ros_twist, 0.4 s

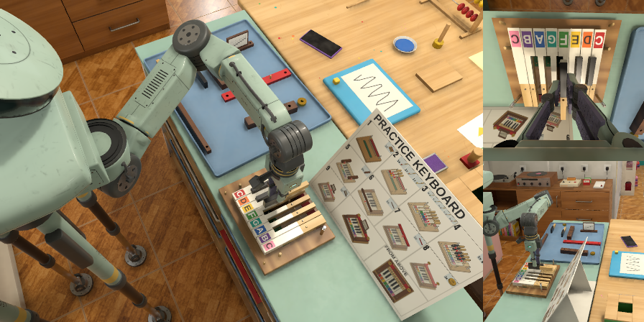R 578 -199 108, 0 2 -100, 0 100 2, 11. Base. Camera 293 -545 1012, 23 45 -86, 89 -46 0

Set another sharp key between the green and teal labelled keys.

twist: {linear: {x: -0.008, y: -0.018, z: -0.036}, angular: {x: 0.00, y: 0.00, z: 0.00}}
gripper: {position: 0.000}
cmd_vel: {linear: {x: 0.000, y: 0.000}, angular: {z: 0.000}}
